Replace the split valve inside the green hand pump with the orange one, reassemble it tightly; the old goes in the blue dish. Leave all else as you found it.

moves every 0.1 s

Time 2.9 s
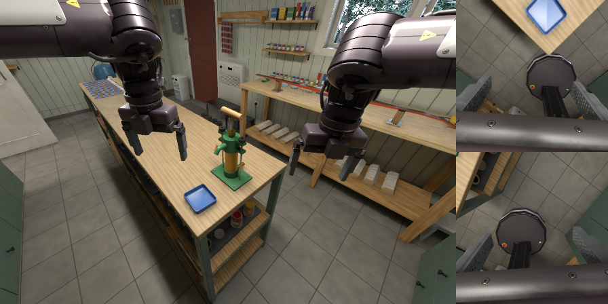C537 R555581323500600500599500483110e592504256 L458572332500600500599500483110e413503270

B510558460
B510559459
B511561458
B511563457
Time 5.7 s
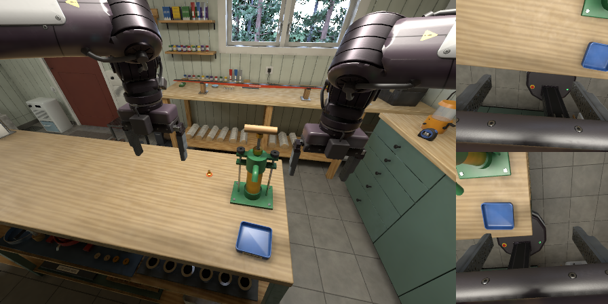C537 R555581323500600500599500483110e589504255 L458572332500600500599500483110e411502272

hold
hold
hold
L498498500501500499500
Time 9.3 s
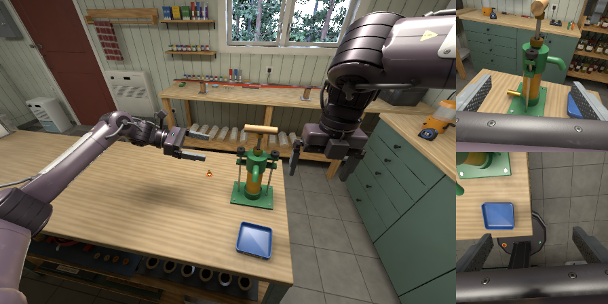C537 R555581323500600500599500483110e590504254 L483590367597524499499500400110e396578291

L505498498501501500500
hold
hold
hold
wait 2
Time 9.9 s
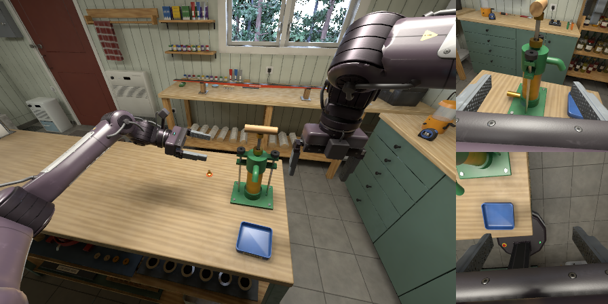C537 R555581323500600500599500483110e590504255 L484590367597524498498500400110e397577292

L501499497
L502498496
hold
L501499497
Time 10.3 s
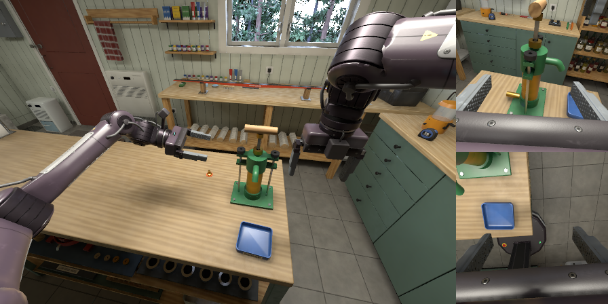C537 R555581323500600500599500483110e590504255 L484590366597524498498500400110e397578292

hold
hold
R501501503505495500460 L518499501500502500460
R500502508510490499460 L535499503500504500460
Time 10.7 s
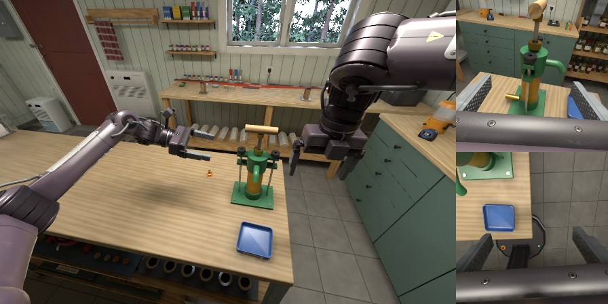C537 R555581324501600505599500488110e592504254 L489590367597524496496500400110e399578293

R501503510512487499460 L539499503500504500460
R502503511512487500500 L532499503501504500500
R500502511512486501500e517511497 L518499501
R498502510513486501460e520514497 L505499498500500500460
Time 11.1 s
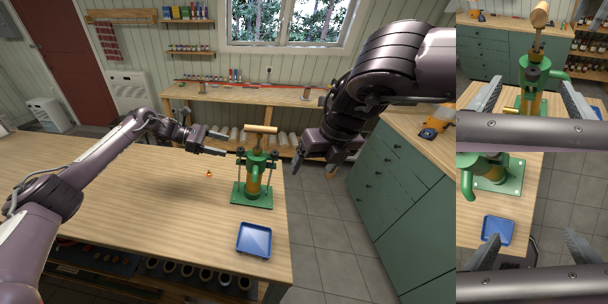C537 R554583329497597523600500510080e597507251 L500590368597524492491500400073e407577300

R498502510513487501460 L499499498500500500460
R498502511513487502460 L499498498500500500467
R499503511513486503500
R500503511512486504500e522521494
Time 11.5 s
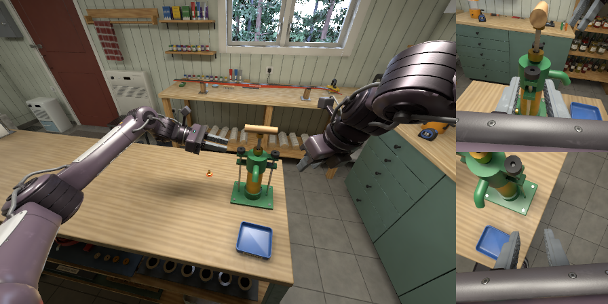C537 R554584336486590542595500533033e609515246 L500589368597524492492500400033e408577300

R500502511512486505500e523526496
R500503511512486505500
R499502511512487506500
R498502510511487506500
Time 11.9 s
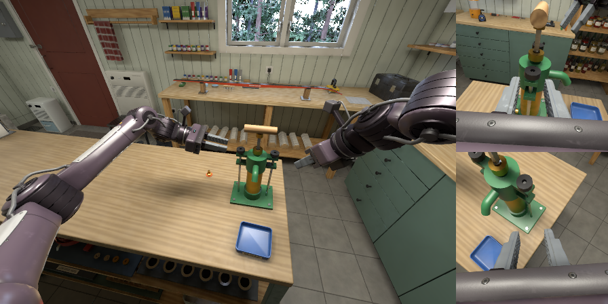C537 R553585341471581551587500549033e616523243 L499589368597524492492500400033e407577300

R498502510511486507500
R498502510510486507500
R499502510510486508500e512525498 L500500498
R498502510510487509500e510526500
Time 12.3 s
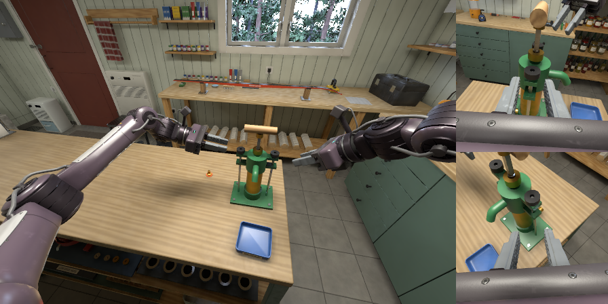C537 R553587346451568554574500567033e622533240 L499590368597524492492500400033e407577300

R499502510509487509500
R498502510509486509500
R497502510509486510500
R498502510508486510500
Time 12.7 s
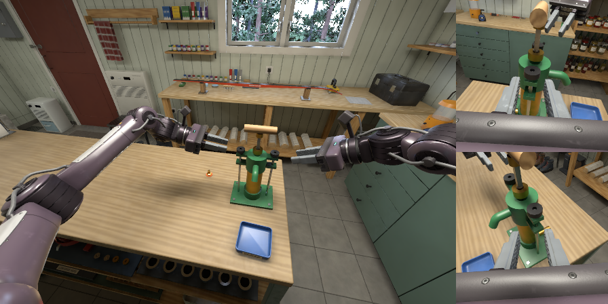C537 R552588351431552550558500581033e624541241 L499589368597524492492500400033e407577300

R499501510507486511500
R498501509506487511500
R497502509506487511500
R498501509505487512500
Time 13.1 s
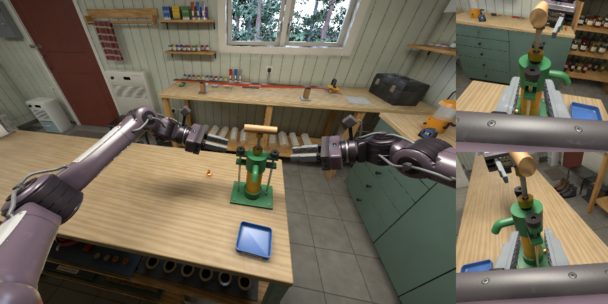C537 R551589356414535537540500592033e623547248 L499589368597524492492500400033e407577300

R498501508504488511500
R498501506503491508500
R499501502502495505500
hold
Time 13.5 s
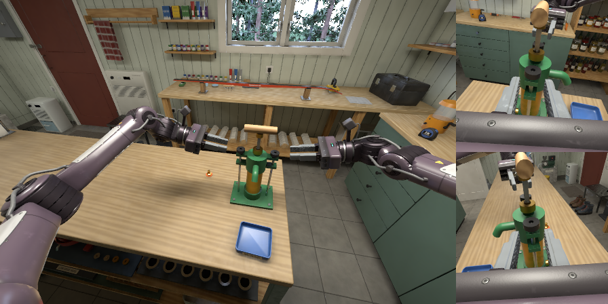C537 R551590358407524528529500596033e620554255 L499589368597524492492500400033e407577299

hold
hold
hold
hold
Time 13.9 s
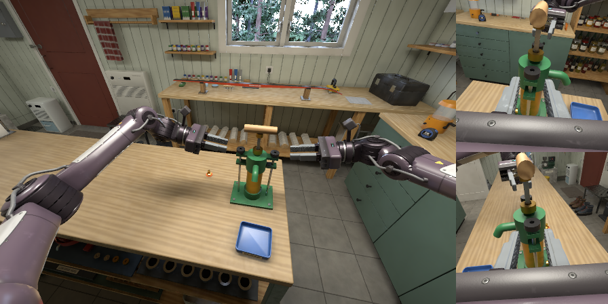C537 R551589358407524528529500596033e620554256 L499589368597524492492500400033e407577299

hold
R499499498 L499499499
hold
hold
L500500498
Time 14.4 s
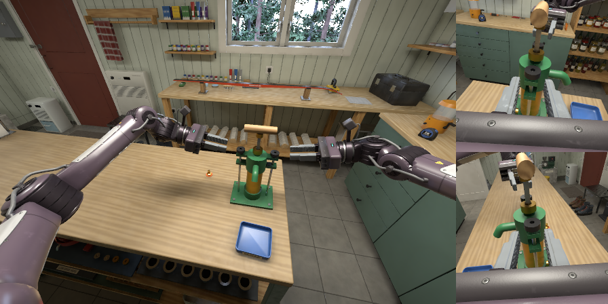C537 R551589358407524528529500596033e620554255 L499589368597524492492500400033e407576300

hold
R495500500501498502500 L505501498500501498500
R487502503502496506500 L514503497499504494500
R481505506502494508500 L522506497499506491500
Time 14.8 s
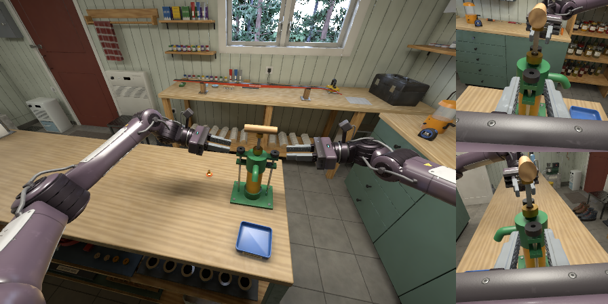C537 R546591360404517523523500597033e618559261 L505591368598516486486500401033e413578302

R478507507502493510500 L525507497499507490500
R480505503502495508500 L521505498499506492500
R486502497 L514501500
R482498496501500501500 L517498497
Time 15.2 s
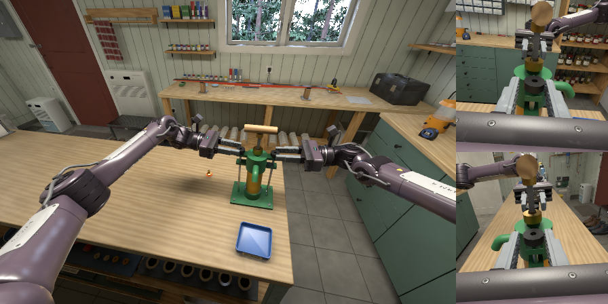C537 R540592361402509520520500598034e615564264 L511593367598509480480500402034e419578305

R468498501e488501514 L532498495
R466501505e484500519 L534500493
R481501507 L517500491500499500500
R505500505 L492499493
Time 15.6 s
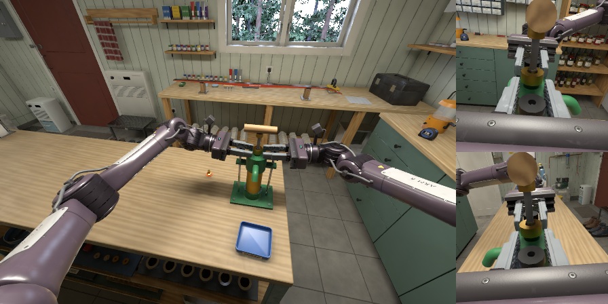C537 R530592364402509519519500598034e610564269 L521592364598509481480500402033e423581305

R528498498 L470498499
R533498492 L468499504
R520498489 L485499507
R495499492 L508498505
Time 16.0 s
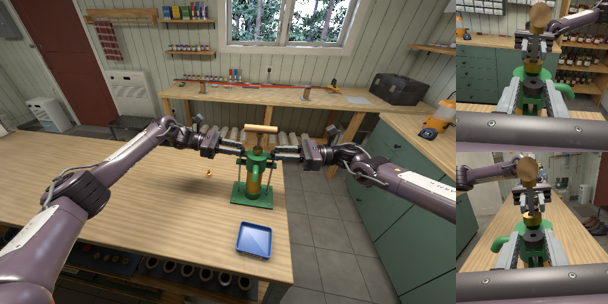C537 R539592361402509520520500598034e614564265 L512592367598509481481500402034e419579305

R471500500 L529499498
R467500505 L530499493
R480500507 L516499491
R504500505 L493500493
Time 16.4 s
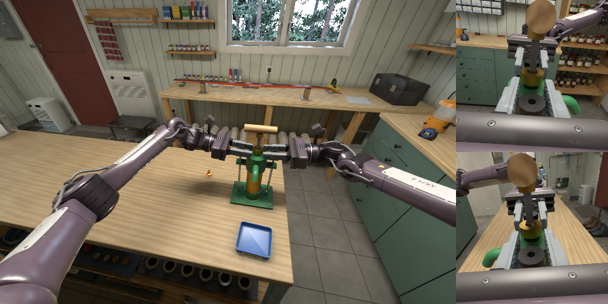C537 R530592364402509519519500598034e611564268 L521592364598509481481500402033e423581305

R528499498 L471499499
R534498492 L469499505
R520498489 L485499507
R494499492 L508498505
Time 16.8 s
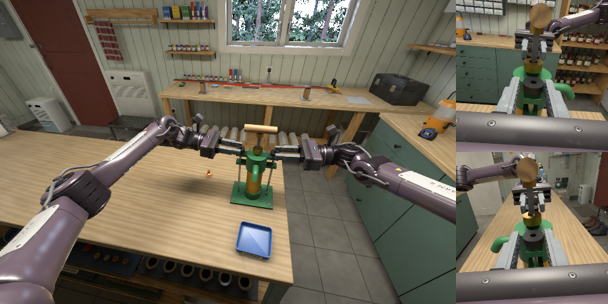C537 R539592361402509520520500598034e614564265 L512592367598509481481500402034e419578305

R471500500 L529499497
R466500505 L530499493
R479500507 L516499491
R504500504 L493500493
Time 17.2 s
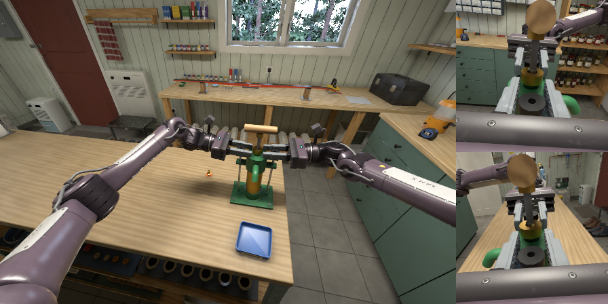C537 R530592363402509519519500598034e611565268 L521592364598509481481500402033e423581305

R529499498 L472499499
R534499492e507497492 L470499505
R519499489e506495493 L485499507
R494499492e500499500 L507499505
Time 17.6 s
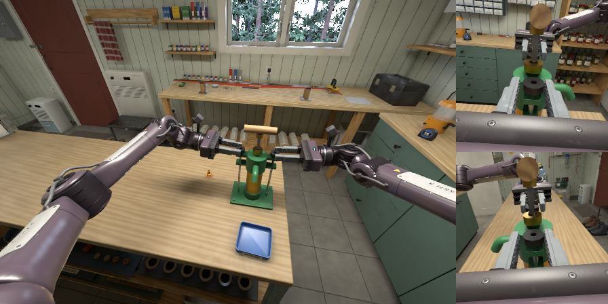C537 R539592361402509520520500598034e614564265 L512593367598509481481500402034e419579305

R471499500 L529499497
R467500505 L531499493
R479500507 L516499491
R504499505 L493499493
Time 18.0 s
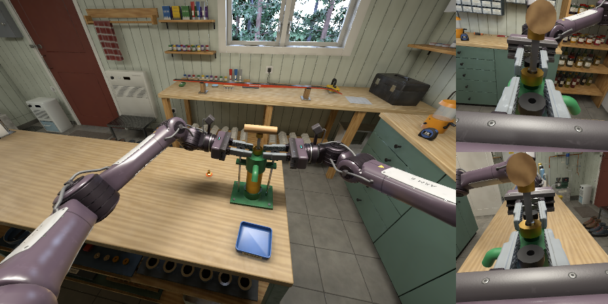C537 R531592363402509518519500598034e611564269 L519592364598509481481500402033e421582304

R528498497 L471499499
R533498495 L469499502
R521498497 L483499499
hold
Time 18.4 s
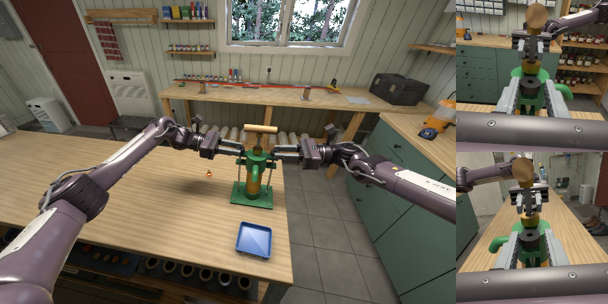C537 R539592362402509519519500598034e613564266 L511592366598509482481500402033e418580304

R502499501
hold
R500499498 L501499499
R499499492 L502499504
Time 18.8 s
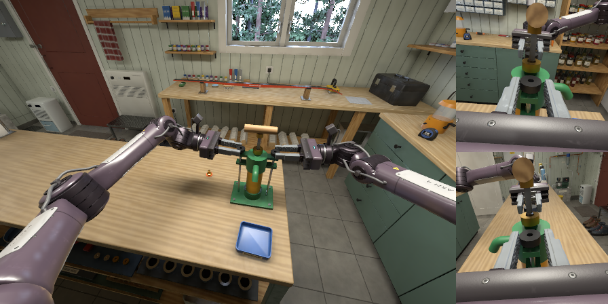C537 R540592362402509519519500598033e613564265 L511592367598509481481500402033e418580304

R488500492 L513498504
R471499499 L530499497
R466499504 L532499493
R479500507 L516499491
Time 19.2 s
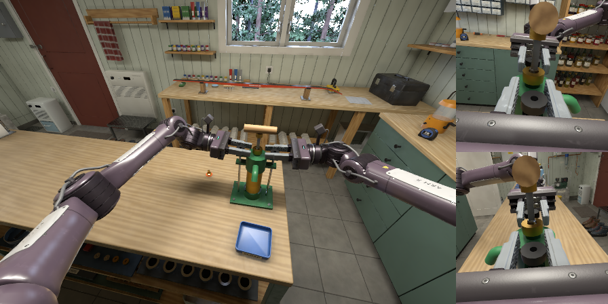C537 R530592363402509519519500598033e611564267 L521592365598509480480500402033e423580306

R503500504 L493499493
R528499498 L471499499
R533498492 L469499504
R520498489 L485499507
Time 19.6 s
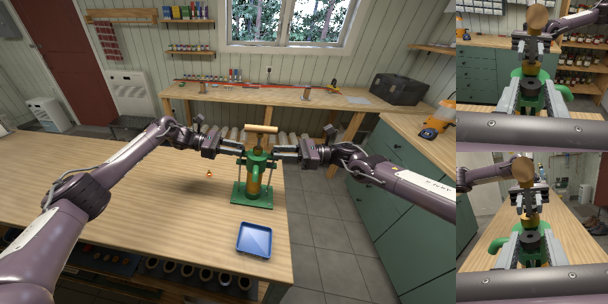C537 R539592362402509519520500598033e613565266 L512592366598509481481500402033e419580304

R494498492 L508499505
R470499500e488498513 L529499497
R466500505 L530499493
R480500507 L516499491
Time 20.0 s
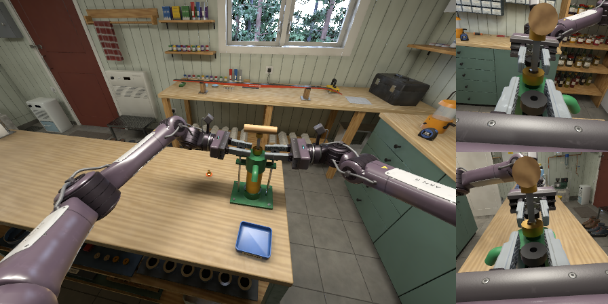C537 R530592363402509519519500598033e611564268 L521592365598509481480500402033e423580306

R504500504 L493499493
R528498497 L471499499
R533498492 L469499505
R519498490 L485499507
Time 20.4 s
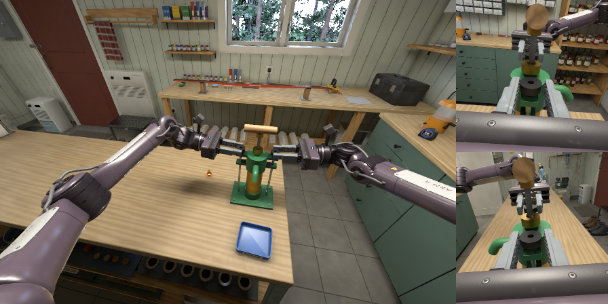C537 R539592362402509519519500598033e613564266 L512592367598509481481500402033e419580304

R495499492 L508499505
R471500500 L530499497
R466500505 L531499493
R479500507 L515500491
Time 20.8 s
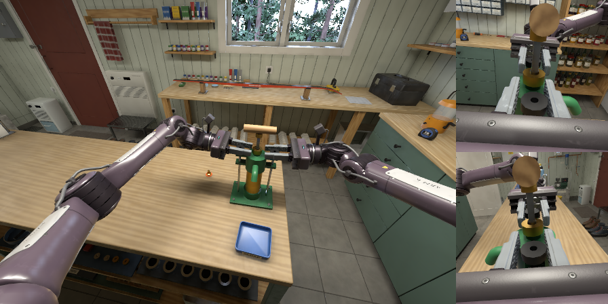C537 R530592363402509519519500598033e611564268 L521592365598509480480500402033e423581306

R504499505 L490500493
R527498497 L469499499
R532498492 L470498504
R520498489 L488499507
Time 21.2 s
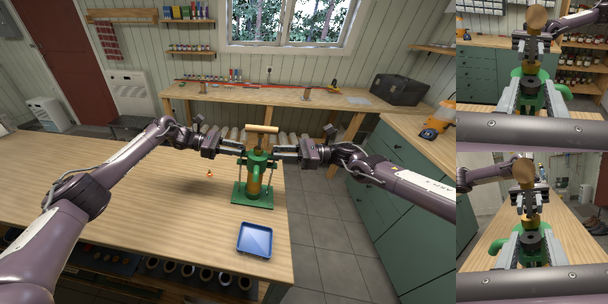C537 R539592362402509519519500598033e614564266 L512592367598509481481500402033e419580304

R496499492 L510499505
R472500500 L530499497
R467500505e484500518 L531499493
R478500507 L514500491
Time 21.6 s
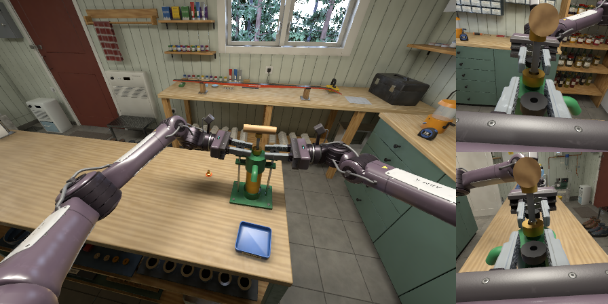C537 R530592363402509519519500598033e611564268 L521592365598509480480500402033e424581306

R503500505 L490500493
R528498497 L470499499
R533499494499502496504 L470498503501498503505
R519499494498505490500 L486499503502496510500
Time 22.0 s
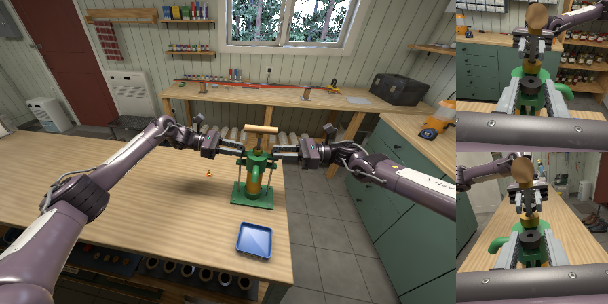C537 R539592362403513521521500598033e613563266 L511592366598513484483500401033e418581304

R505500496497507486500 L499500502502494515500
R498500497496507485500 L501500500502493516500
R497500499496507485500 L500499499501493515500
R498499499496507485500 L500499499501493514500
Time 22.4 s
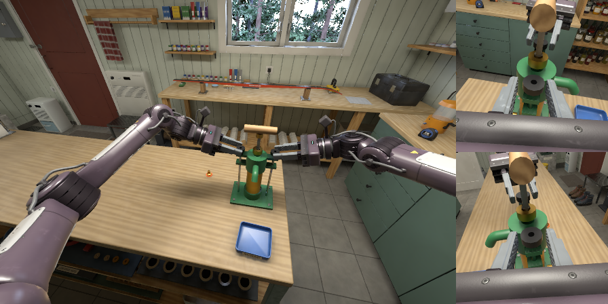C537 R539592362411536529531500595038e616550262 L512592367593536494494500400038e414578303

R498499499495506485500 L501500498501493515500
R499500499495506486500e490473503 L502500498501494515500
R499500499495507486500 L501499499500494515500
R499499499494507486500 L502499499499493515500
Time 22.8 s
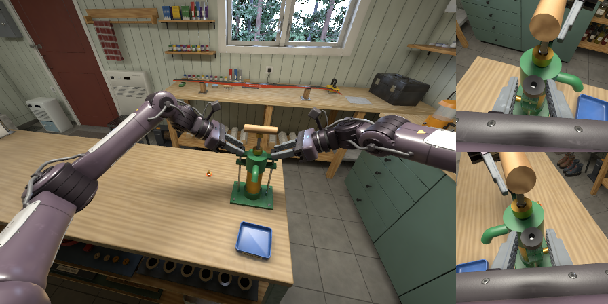C537 R538592362425556534541500591038e613538261 L512593367582557503504500400038e414573304

R498499499494506487500 L502499498499493514500
R498499500494506487500 L501500498499494515500e511476506
R499499499495505489500 L500499498499495512500
hold
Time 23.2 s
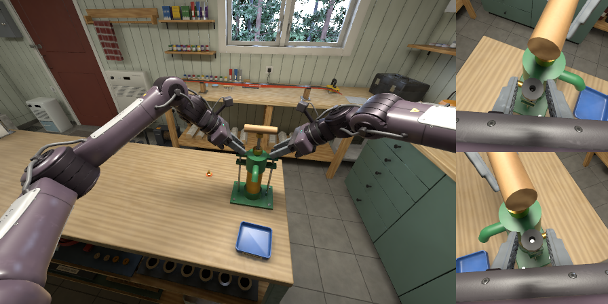C537 R538592362438571534548499588038e607529263 L513592367570571509512500401038e418564307

R500500498499501499500
hold
R499499499
R499499499500500500462 L500499499500500500462
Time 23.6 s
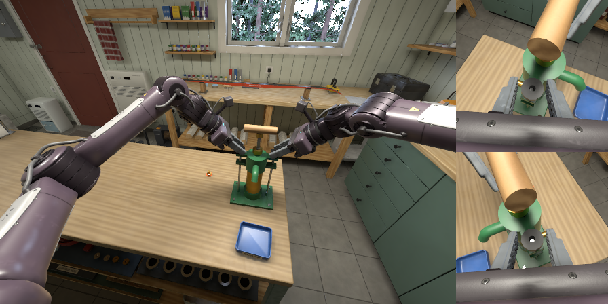C537 R538592362439571534549500587038e606528263 L513593367570571509512500401038e418564307

hold
hold
hold
hold
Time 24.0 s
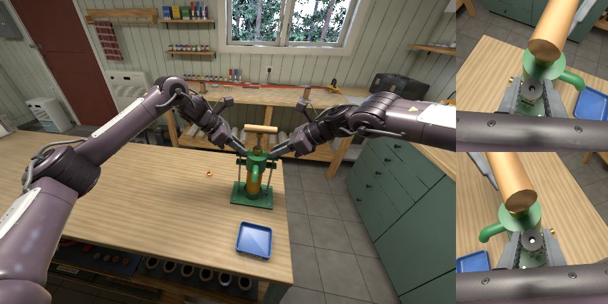C537 R538592362439571534549500587029e606528263 L513592367570571509512500401029e418564307

hold
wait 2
R500494498 L499494498
R500489498 L499490498e501489501
L500492498
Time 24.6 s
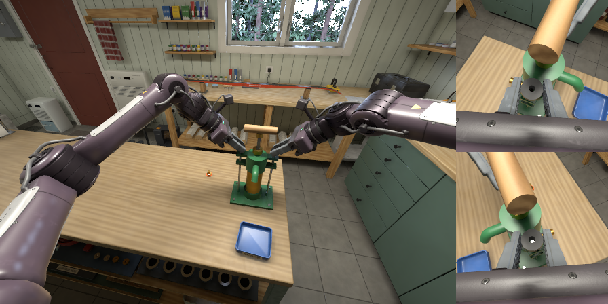C537 R538590362438571534549500587029e606528263 L513591367570571509513500401028e418562306

R499497498 L500497498
hold
hold
R502497483500501500500 L491497484500499500500e485499494
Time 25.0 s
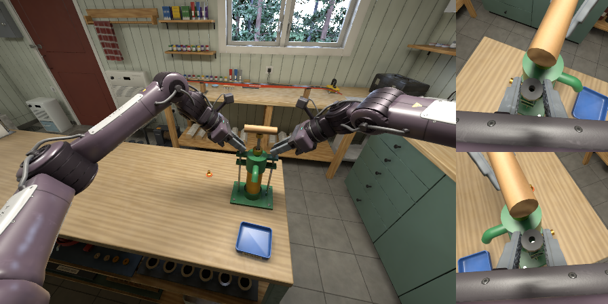C537 R538590362439571534549500587029e606528263 L513590367570571509512500401028e418561307

R505497466500503500500 L483497469500497500500e468501485
R505506460501504500500e524510475 L481506464501496500500e466510483
R505519464500503500500e522521483 L484519468500496500500
R507535474499503500500 L488535478499496500500
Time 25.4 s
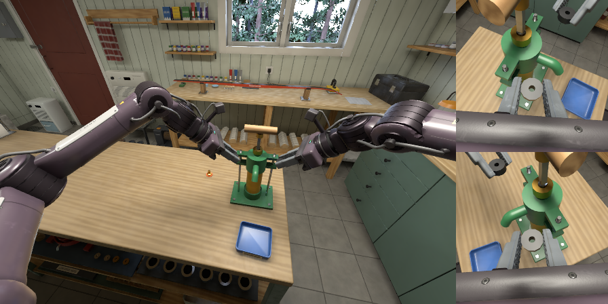C537 R540593348440571538553499585029e617532253 L506593354569571513518501402028e403565300

R507546482499504500500 L492546484499496500500
R505550485500505500500e512528496 L494550486500496499500
R503549484500505500500e510528498 L494549487500496499500
R502548486500504500500e505523502 L495549488500496500500
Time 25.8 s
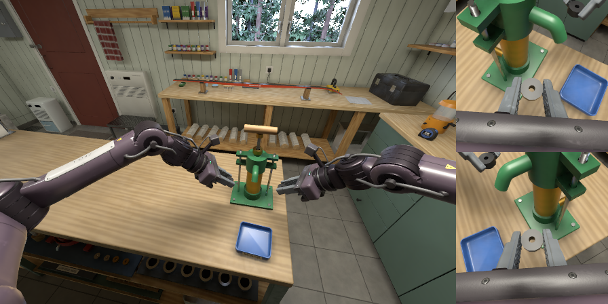C537 R543615340443571541559500581029e622543249 L503615347569571517524499403028e395575291

R501549490501504500500e503526505 L496550490501496500500
R500551493501504500500 L498551493501496500500
R500549495500504500500 L498550496500496500500
R500539497500503500500 L499540497500497500500
